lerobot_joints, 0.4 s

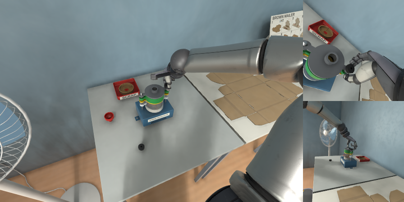R joints 157 44 13 109 -90 -42 65, 528 -273 171, 0 0 -100, 96 -29 0, 33, tips 13 17 104, 20 62 105, 6 62 105, -8 34 55. Torso joints 629. Base. Head -22 48. Camera 123 -32 580, 62 -26 -74, -38 -92 0
{"j1.pos": 156.8, "j2.pos": 44.2, "j3.pos": 13.4, "j4.pos": 108.8, "j5.pos": -90.1, "j6.pos": -41.5, "j7.pos": 65.5, "grip.pos": 41, "thumb_x.pos": 12.8, "thumb_y.pos": 16.6, "thumb_z.pos": 104.3, "index_x.pos": 20.0, "index_y.pos": 62.1, "index_z.pos": 105.2, "middle_x.pos": 5.5, "middle_y.pos": 62.5, "middle_z.pos": 105.2, "ring_x.pos": -8.1, "ring_y.pos": 33.6, "ring_z.pos": 54.8, "t1.pos": 628.8, "forward.pos": 0.0, "left.pos": 0.0, "turn_left.pos": 0.0, "pan.pos": -22.4, "tilt.pos": 47.7}

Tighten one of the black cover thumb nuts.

{"j1.pos": 148.4, "j2.pos": 62.7, "j3.pos": 27.8, "j4.pos": 99.1, "j5.pos": -64.7, "j6.pos": -43.3, "j7.pos": -6.2, "grip.pos": 41, "thumb_x.pos": 12.9, "thumb_y.pos": 16.8, "thumb_z.pos": 104.1, "index_x.pos": 20.0, "index_y.pos": 61.4, "index_z.pos": 105.2, "middle_x.pos": 5.6, "middle_y.pos": 62.6, "middle_z.pos": 105.3, "ring_x.pos": -8.1, "ring_y.pos": 33.7, "ring_z.pos": 54.7, "t1.pos": 629.4, "forward.pos": -0.1, "left.pos": 0.0, "turn_left.pos": 0.0, "pan.pos": -22.2, "tilt.pos": 47.7}
